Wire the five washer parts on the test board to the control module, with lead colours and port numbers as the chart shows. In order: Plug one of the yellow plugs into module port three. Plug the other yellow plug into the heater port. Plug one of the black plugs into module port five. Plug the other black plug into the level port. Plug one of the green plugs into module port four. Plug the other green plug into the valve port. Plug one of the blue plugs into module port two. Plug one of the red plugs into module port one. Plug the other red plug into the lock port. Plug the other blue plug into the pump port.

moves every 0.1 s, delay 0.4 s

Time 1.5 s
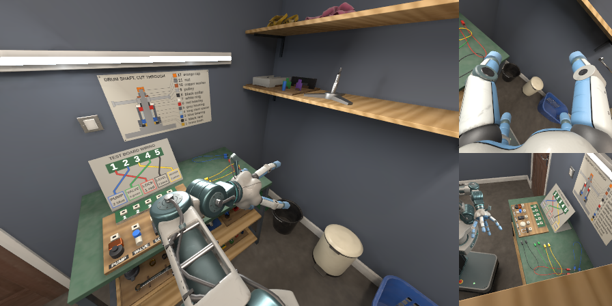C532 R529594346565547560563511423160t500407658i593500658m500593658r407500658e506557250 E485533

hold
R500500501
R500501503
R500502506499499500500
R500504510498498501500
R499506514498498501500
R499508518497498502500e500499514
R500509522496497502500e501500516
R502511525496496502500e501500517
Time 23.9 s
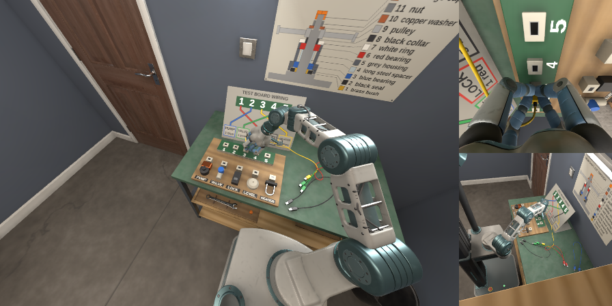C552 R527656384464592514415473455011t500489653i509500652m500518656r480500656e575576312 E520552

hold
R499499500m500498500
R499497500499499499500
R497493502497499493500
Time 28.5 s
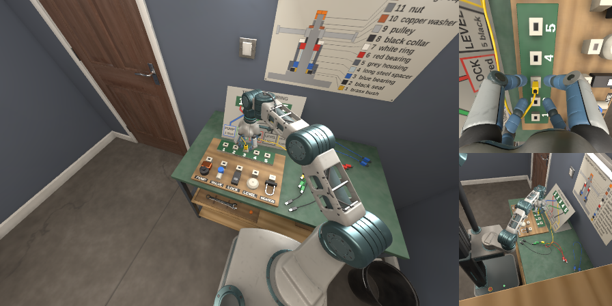C552 R523649385500600500410500456050t500465658i534500658m500534657r465500658e556579322 E520552

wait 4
R497498501
R495496502t500507499i493500499m500495500r505500500
Rt500513499i487500499m500488500r511500500
Rt500513500i488500500r511500500
Rt500512500i489500500m500488500r511500500
R500501500500500499500t500512500i489500500m500488500r511500500
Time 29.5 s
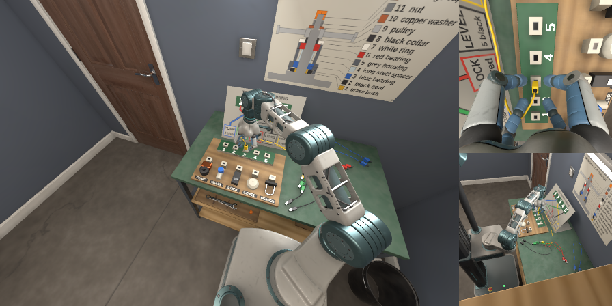C552 R522649385500600499410500456050t500465658i534500658m500534657r466500657e555579322 E520552

Rt500505500i489500500m500489500r510500500
Rt500505500i495500500m500495500r504500500
R501502499t500503500i496500500m500496500r505500500
R502503498t500504498i497500498m500496498r503500498
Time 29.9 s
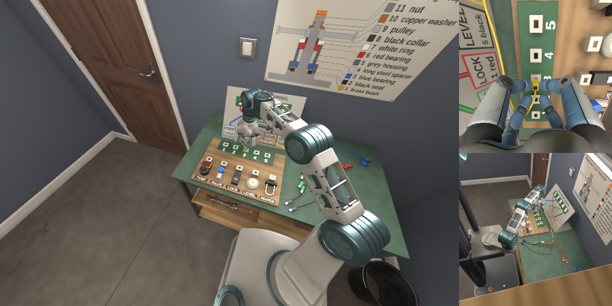C552 R521648386500600500410500456023t500480658i521500657m500522657r479500657e555578322 E520552

R502504498t500502500i498500500m500498500r503500500
R503505498t500503499i495500498m500496498r504500498
R502507499t500505498i492500496m500492496r508500496
R501509500t500501499i498500499m500497499r502500499
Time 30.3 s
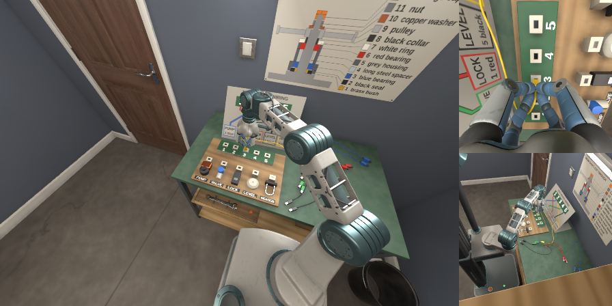C552 R522649386501600500410501456008t500487658i513500657m500514658r486500657e554579322 E520552

R500511500t500503498i495500497m500493497r505500497
R500513500t500504498i493500497m500492496r507500497e501508499
Rt500506497i491500495m500490495r509500495
hold
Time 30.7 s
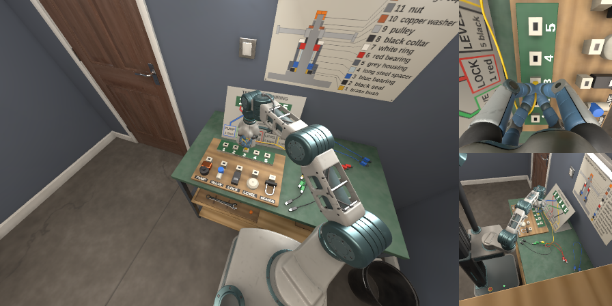C552 R522651385501600500410501456004t500489657i511500656m500512657r488500656e555579322 E520552

R500504500t500499499i498500497m500497497r502500497
R500500500t500487501i513500500m500512500r488500500
R500497500t500478501i522500501m500522501r478500501
R500495500i523500502m500523502r477500502
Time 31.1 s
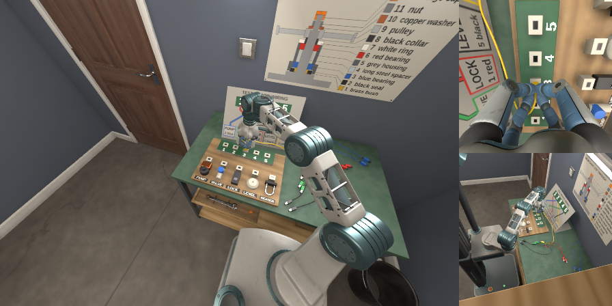C552 R522652385501600500410501456004t500489656i511500656m500512657r488500656e555580322 E520552

R500496500t500487500m500515501r479500501
R499497500r485500501
R499497500t500498500r488500501
R499497501
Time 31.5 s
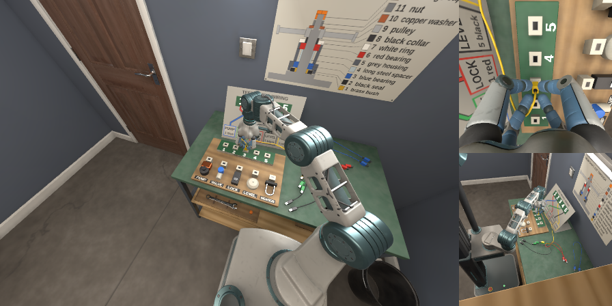C552 R522651385501600499410501456031t500474657i524500656m500524657r476500656e555580322 E520552

R499497501
R499497501r495500501
Rr496500501
Rr497500501
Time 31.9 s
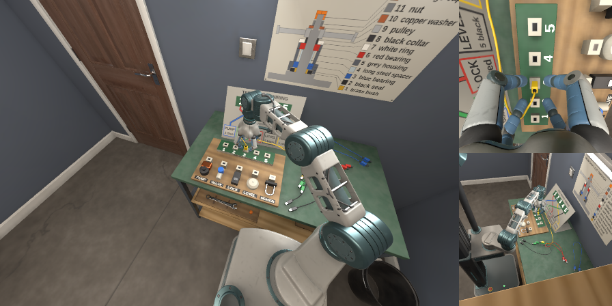C552 R522650385501600499410501456050t500466657i535500657m500534657r463500657e555579321 E520552

hold
Rr498500501
Rr499500501
hold
R499499501501501501500t500497500i503500500m500503500r496500501
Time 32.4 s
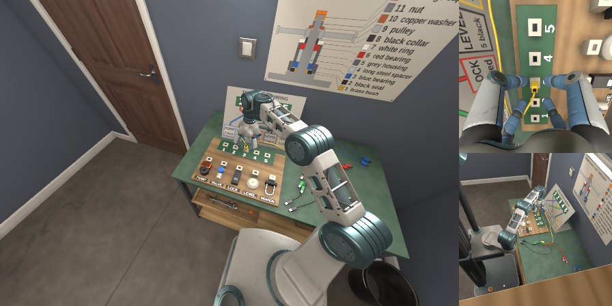C552 R523650385501600499410501456050t500466657i535500657m500535657r462500657e555579321 E520552

R495500504503504505500r495500501
R491501507506508509500
R488501509508512513500i501500500r494500501
R485501510508513516500
R485501510507512516500r491500501
R487502509506510513500
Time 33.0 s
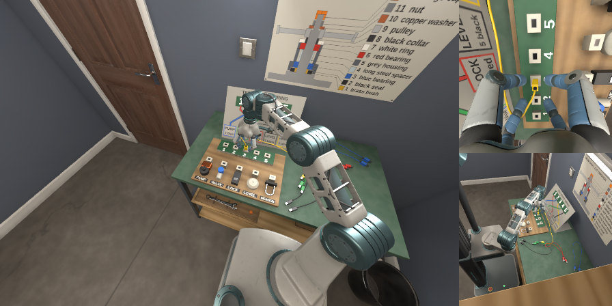C552 R521650386495600504408497462055t500463657i537500657m500537657r465500657e557579320 E520552

R491507505503506508500r490500501
R496513503r488500502
R498514502r487500502
R500511501r487500503
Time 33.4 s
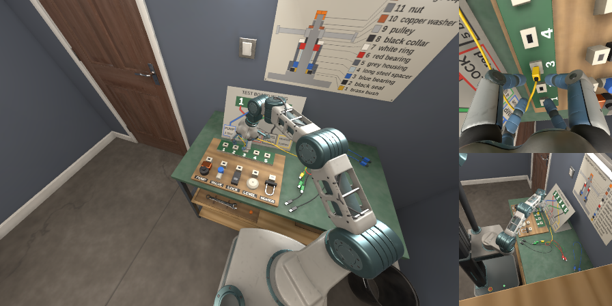C552 R515651390479597514404483476056t500463657i538500657m500537657r466500657e562578318 E520552

R505507496r487500503
R511503493e508501489
R515500491r490500502
R515500490r494500501
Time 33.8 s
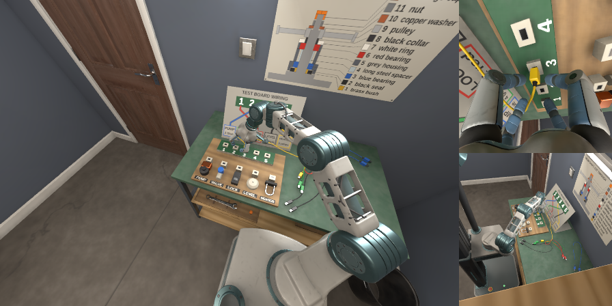C552 R514656390475595517405479479056t500463657i538500657m500537657r465500656e563580317 E520552

R514501491500500500500r498500500
R512499492r504500499
R507493495r508500498
R502486498r509500498
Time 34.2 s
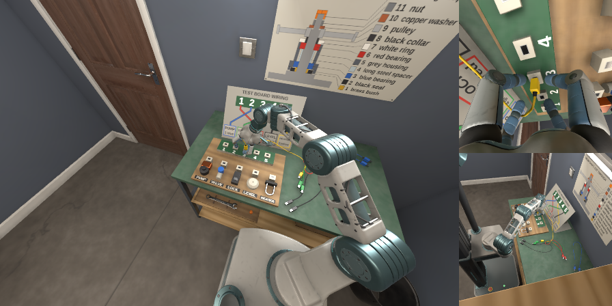C552 R519656387475595517405478479056t500463657i538500657m500537657r454500659e566579314 E520552

R500480500r506500499
R500478501499499499500
R499485501498496495500
R498495502496492491500
